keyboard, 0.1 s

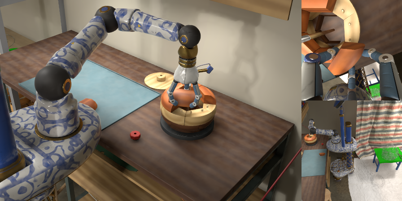R 131 742 1150, -1 100 -1, -20 -1 -98, 59, tips 0 -44 147, 29 19 145, -29 17 145. Base. Camera 918, 1 54 84, 100 -1 0

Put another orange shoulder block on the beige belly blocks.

> d1 f1 x15
